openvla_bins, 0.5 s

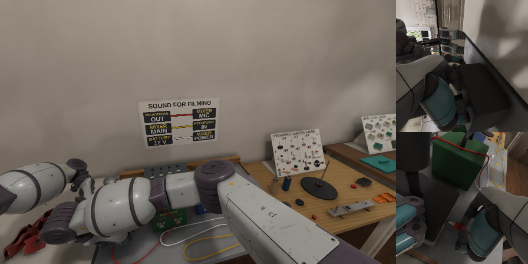R -315 436 595, -20 85 49, 95 5 31, 0, tips 24 42 133, 27 70 136, 9 56 79. L -366 334 679, 80 45 40, -23 -39 89, 12, tips 24 -35 133, 26 -81 135, 9 -54 93. Base. Head -14 24. Camera 664, 0 -91 -41

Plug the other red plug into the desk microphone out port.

125 124 137 127 128 128 0 128 129 128 128 127 128 128 128 128 128 128 128 128 128 128 33 128 128 128 128 128 129 128 128 128 128 128 128 128 128
